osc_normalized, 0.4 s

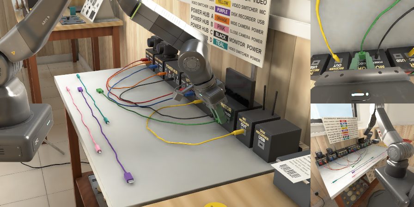R 732 -38 51, 41 17 -90, -38 93 0, 19. Camera 549 -1052 534, -1 92 -40, 100 1 0

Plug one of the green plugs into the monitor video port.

[0.035, 0.016, 0.002, 0.000, 0.000, 0.001, 1.00]
